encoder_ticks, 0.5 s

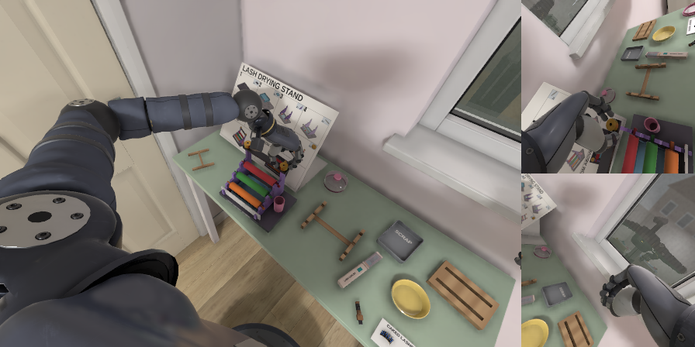R joints 42 86 -55 137 32 -43 59, 468 -269 288, 33 8 -94, 91 25 33, 0, tips 17 45 123, 24 54 125, 6 50 125, -10 42 60, -22 40 54. L joints 59 59 -73 98 85 -49 -20, 538 236 168, -1 3 -100, -60 80 3, 28, tips 15 -25 124, 24 -68 125, 6 -69 125, -10 -39 63, -22 -39 58. Torso joints 798. Base. Head 33 51. Camera 113 41 703, 52 34 -78, 54 -84 0
2527,3023,1420,3610,2410,1555,2718,0,17,45,123,24,54,125,6,50,125,-10,42,60,-22,40,54,2724,2714,1223,3162,3010,1487,1817,28,15,-25,124,24,-68,125,6,-69,125,-10,-39,63,-22,-39,58,798,0,0,2048,2423,2634

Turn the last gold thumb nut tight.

2526,3022,1419,3609,2408,1557,2719,1,17,46,122,23,52,124,6,48,125,-10,42,60,-21,40,54,2530,2646,1419,3322,2450,1250,2611,29,15,-25,124,24,-68,126,6,-69,125,-10,-40,65,-21,-39,59,799,0,0,2048,2421,2634
